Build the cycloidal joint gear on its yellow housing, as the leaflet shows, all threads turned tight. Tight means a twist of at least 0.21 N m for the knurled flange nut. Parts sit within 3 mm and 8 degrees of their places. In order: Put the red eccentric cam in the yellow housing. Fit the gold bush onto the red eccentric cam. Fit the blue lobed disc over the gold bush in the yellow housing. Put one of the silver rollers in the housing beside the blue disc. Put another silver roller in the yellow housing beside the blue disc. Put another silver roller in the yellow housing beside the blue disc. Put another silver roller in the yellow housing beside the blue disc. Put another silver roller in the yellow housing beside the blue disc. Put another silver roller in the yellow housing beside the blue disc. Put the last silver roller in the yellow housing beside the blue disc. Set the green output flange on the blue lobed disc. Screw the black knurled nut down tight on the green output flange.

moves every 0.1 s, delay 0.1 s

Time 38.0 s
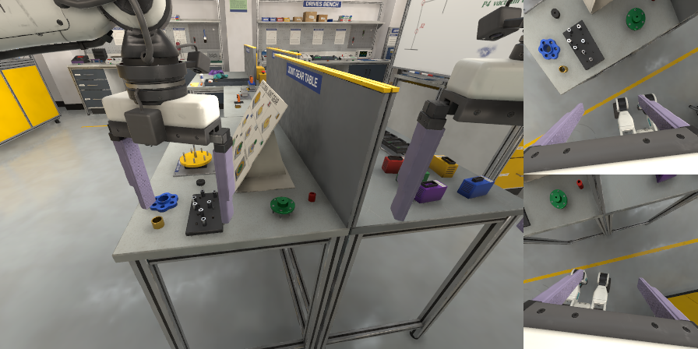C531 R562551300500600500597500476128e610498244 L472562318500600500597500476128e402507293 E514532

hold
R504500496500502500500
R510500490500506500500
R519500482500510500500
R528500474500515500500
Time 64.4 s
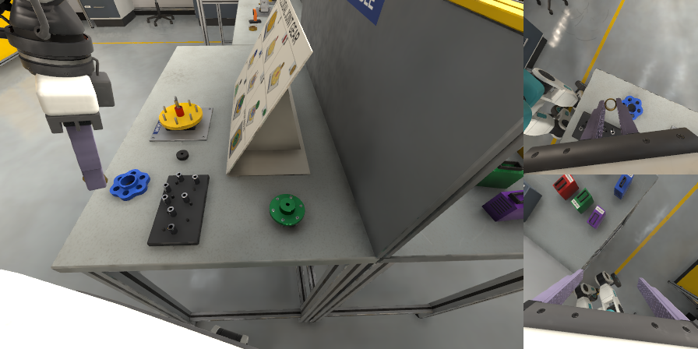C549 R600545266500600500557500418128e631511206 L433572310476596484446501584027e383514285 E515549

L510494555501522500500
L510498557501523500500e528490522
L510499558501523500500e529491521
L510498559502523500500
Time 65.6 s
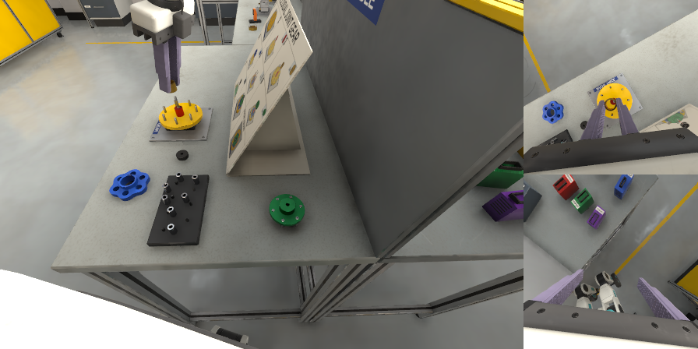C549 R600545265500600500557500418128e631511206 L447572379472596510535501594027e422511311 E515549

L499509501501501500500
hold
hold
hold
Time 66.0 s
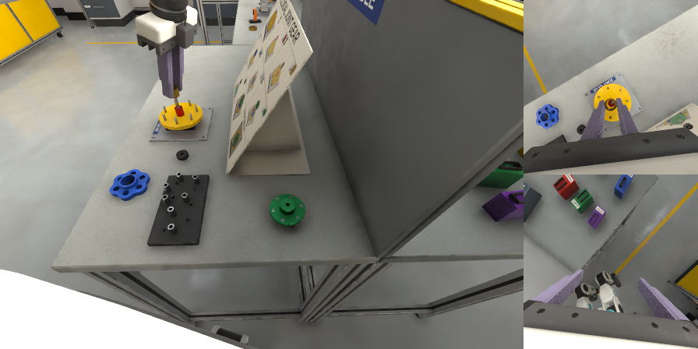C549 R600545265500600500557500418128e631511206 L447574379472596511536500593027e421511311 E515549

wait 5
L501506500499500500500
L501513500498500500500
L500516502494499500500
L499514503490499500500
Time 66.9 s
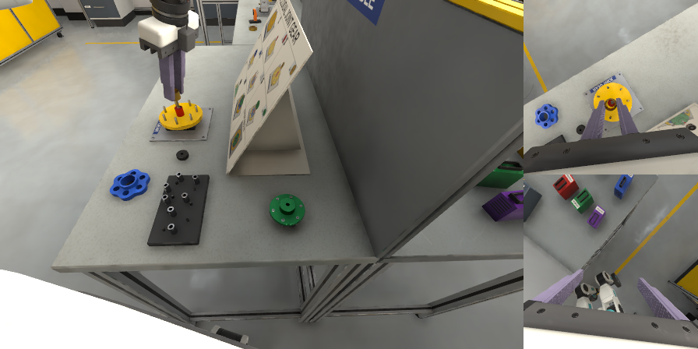C549 R600545265500600500557500418128e631511206 L447577379472596509536501593027e421513312 E515549

L500511502489500500500
L501508501492501500500
L501506501496501500500
L500505500
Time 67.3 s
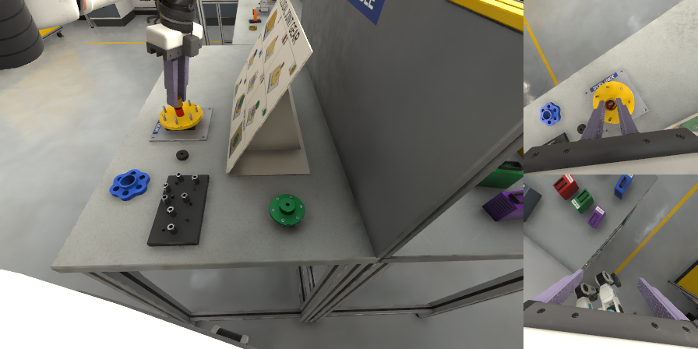C549 R600545265500600500557500418128e631511206 L447583380473596494535516592027e433519316 E515549

L500502498500500500500
L500501497
L499502498504500500500
L499501499508500500500
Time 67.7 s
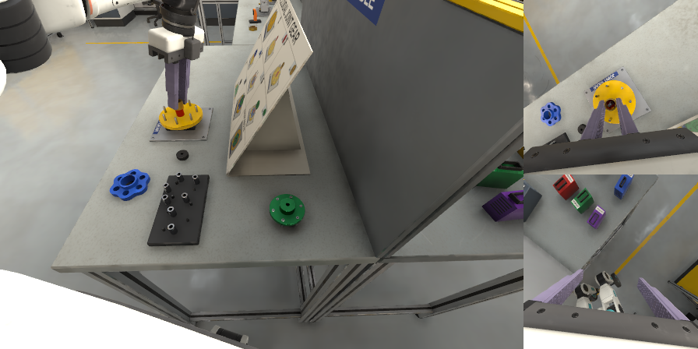C549 R600545265500600500557500418128e631511206 L447584379472596495536515592027e429518316 E515549

L500500499508500500500
L501500500507500500500
L501501500506499500500
L500501500506499500500
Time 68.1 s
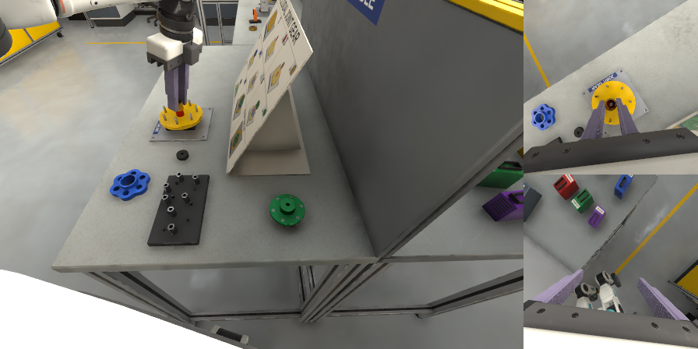C549 R600545265500600500557500418128e631511206 L447584379472596506536504593027e422516313 E515549

hold
hold
L500500500
hold
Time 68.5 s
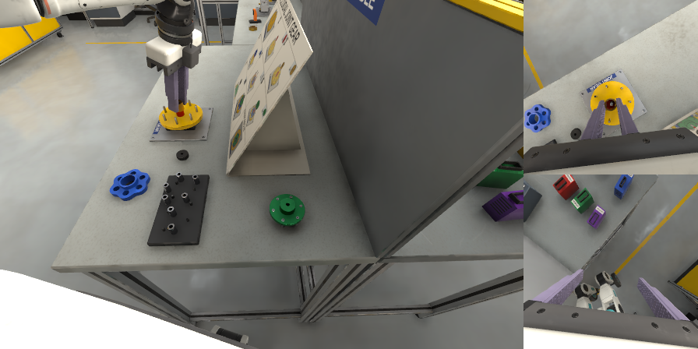C549 R600545265500600500557500418128e631511206 L447584379472596510535500594027e420516313 E515549

hold
L500506500
L500511500
L499511500
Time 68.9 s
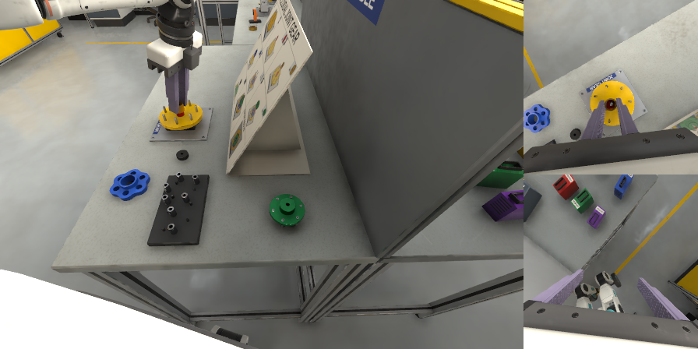C549 R600545265500600500557500418128e631511206 L447587379472596510535501594027e420517313 E515549

L500508500
hold
L500502500
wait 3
L500502500500500500518
hold
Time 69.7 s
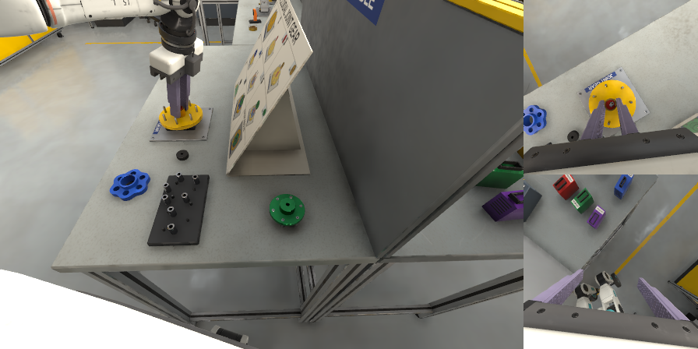C549 R600545266500600500557500418128e631511206 L447589379472596510535500594027e420517313 E515549

hold
hold
hold
hold
L500494500
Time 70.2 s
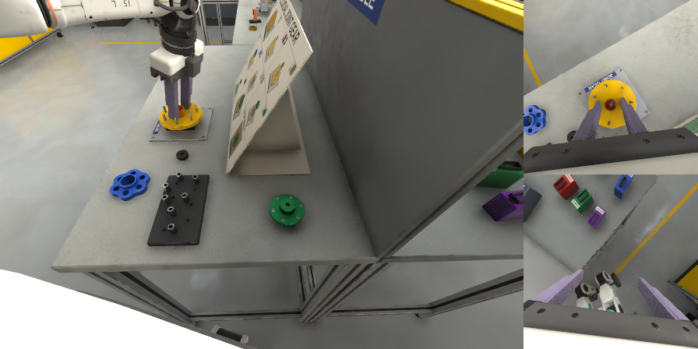C549 R600545265500600500557500418128e631511206 L447589379472595510535500594045e420518313 E515549

L500483500
L500471498
L499462496
L495467483500499499500e487481488
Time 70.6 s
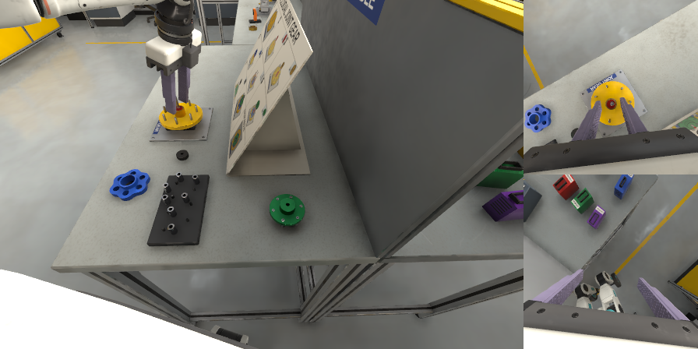C549 R600545265500600500557500418128e631511206 L447580379472596510535500594045e420513312 E515549

L489482462500497499500
L483495446499495499500
L482500442499494499500
L483501441499494498500
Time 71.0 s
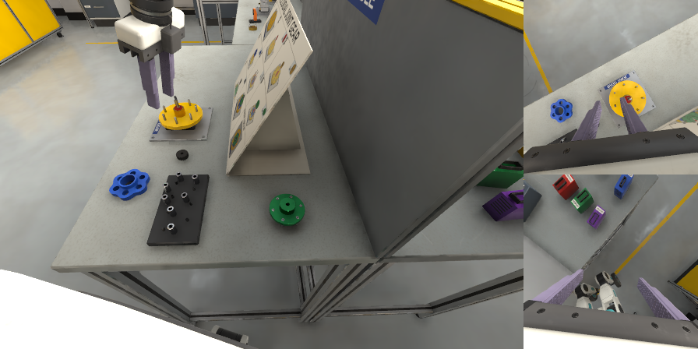C549 R600545265500600500557500418128e631511206 L441573361473596509530499595045e403509302 E515549

L483500441499494498500
L483503442498494499500e464509472
L484509446498495499500e469512474
L487518455498496499500e475516479
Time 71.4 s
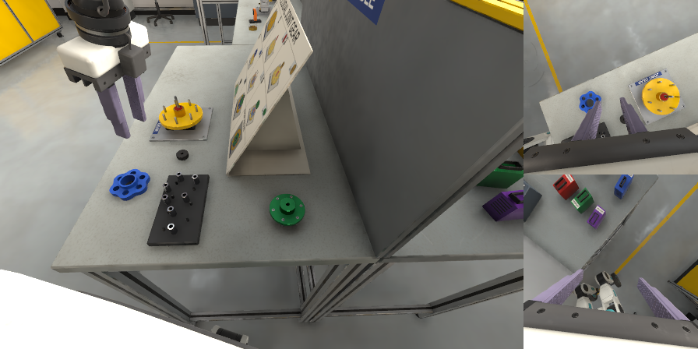C549 R600545266500600500557500418128e631511206 L434574336475597507523499597045e386514289 E515549

L491529469498497499500
L495533483
L498530493499499500500
L500520498
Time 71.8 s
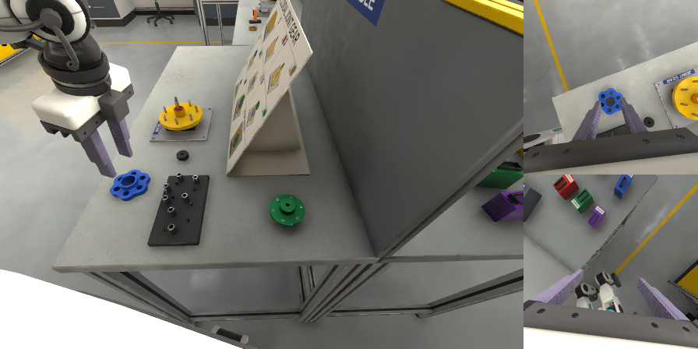C549 R600545265500600500557500418128e631511206 L431586325476597505519500598045e381521286 E515549

hold
L500501500
hold
L500500500
hold
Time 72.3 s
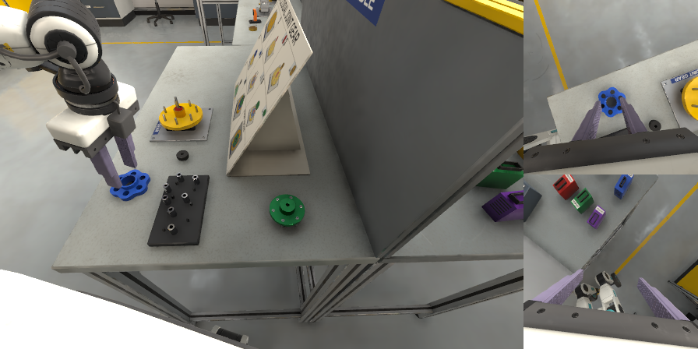C549 R600545265500600500557500418128e631511206 L431590324476597505519500598045e381522286 E515549

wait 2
L499507501500500500507
L499514501
L499515501
L500512500
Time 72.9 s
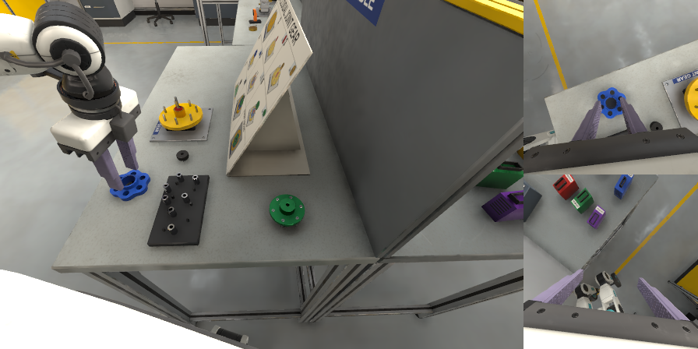C549 R600545265500600500557500418128e631511206 L430594325476597505519500598052e381523286 E515549

L500507500
L500503500
hold
hold
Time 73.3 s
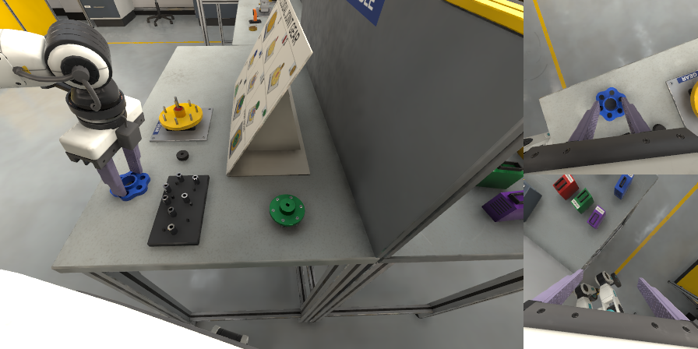C549 R600545265500600500557500418128e631511206 L430596325476597505519500598052e381524286 E515549

hold
L500499500500500500460
L500500500500500500460
L500500500500500500460
L500500500500500500460
L500500500500500500490
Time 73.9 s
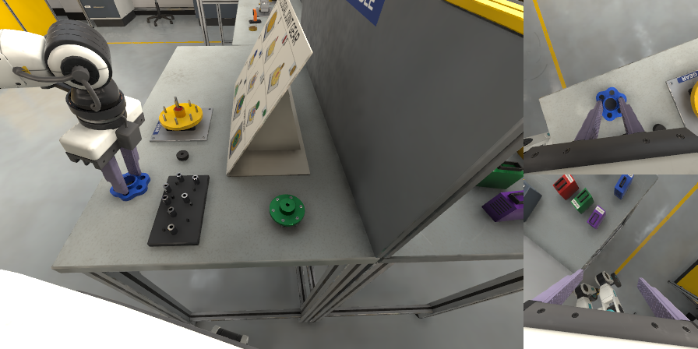C549 R600545265500600500557500418128e631511206 L430596325476597505519500598035e381524286 E515549

L500500500500500500490
L500494500500500500490
L500484500
L500473501e502490498
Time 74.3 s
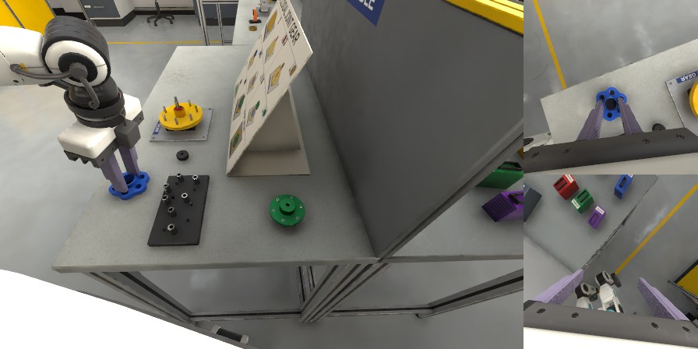C549 R600545265500600500557500418128e631511206 L430593325476597505519500598035e380523286 E515549

L500463501e503486498
L502458506500501500500e506484501
L505458516500505500500
L509465529500509501500
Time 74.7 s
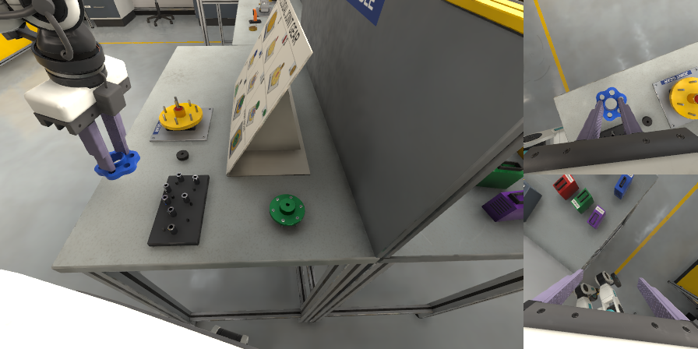C549 R600545266500600500557500418128e631511206 L431576328477597506522500598035e383516286 E515549

L513477543500513501500
L515487552500516500500
L516493557501518500500e529488522
L517497559501518500500e531490522
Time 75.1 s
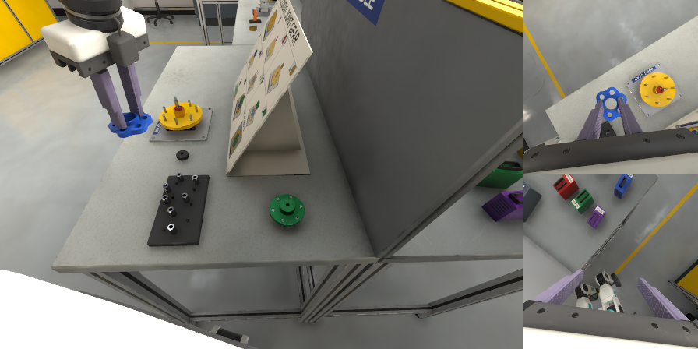C549 R600545265500600500557500418128e631511206 L438568349478597509543501590035e394510296 E515549

L518497559502518500500
L517499557502518500500
L516502555501517500500
L512509542501513500500
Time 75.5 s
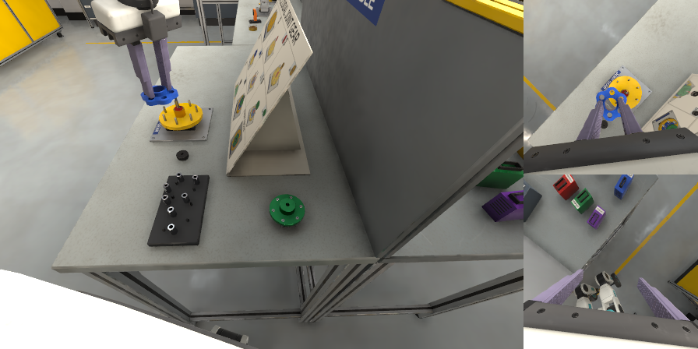C549 R600545266500600500557500418128e631511206 L445568374481597515565501576035e410509306 E515549

L506517521502507500500
L501517506
L499509501
hold
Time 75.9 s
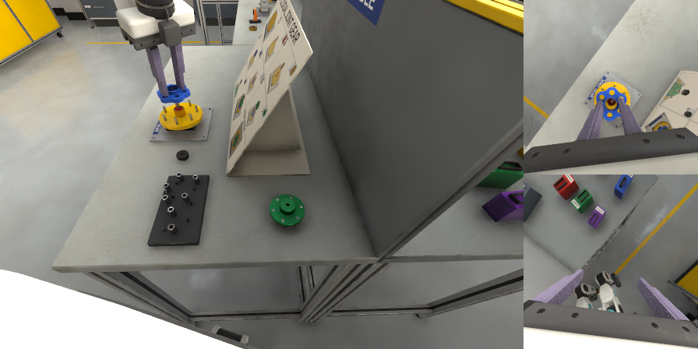C549 R600545265500600500557500418128e631511206 L447573379482597517570500571035e412512308 E515549

hold
hold
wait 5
L500505500
L501511500499500500500
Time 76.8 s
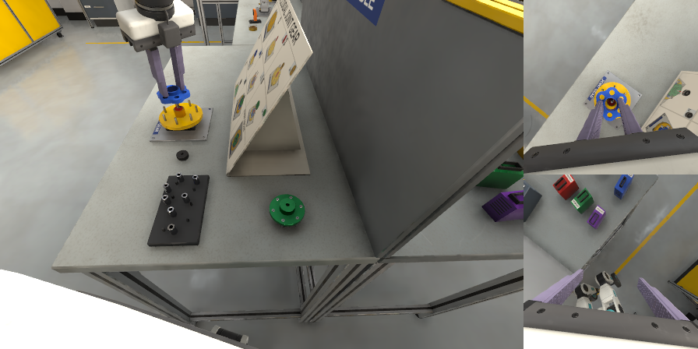C549 R600545266500600500557500418128e631511206 L447574379482597517570500572035e412512308 E515549

L501515501496500500500
L500516502493500500500
L500514502492500500500
L500510501493500500500
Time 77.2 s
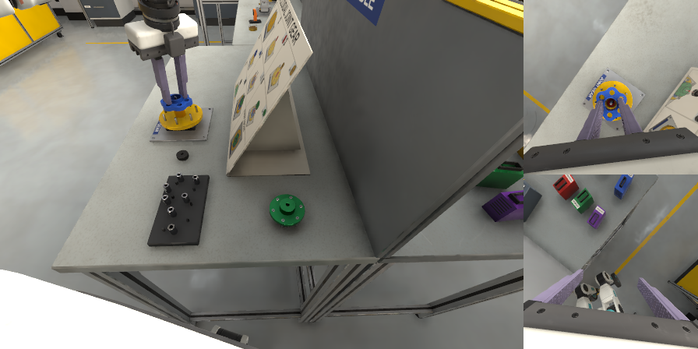C549 R600545265500600500557500418128e631511206 L447581380483598509570506571035e417516312 E515549

L500507501
L500505500
L500502498
L500501497
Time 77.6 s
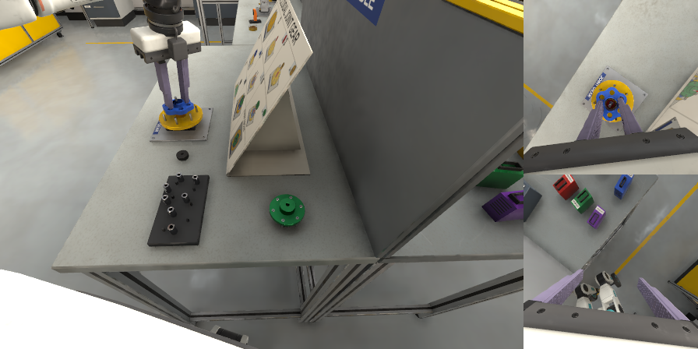C549 R600545266500600500557500418128e631511206 L447583380482598506570508571035e418517312 E515549

L500501498502500500500
L500501499505500500500
L500501499506500500500
L500501500505500500500e491495494
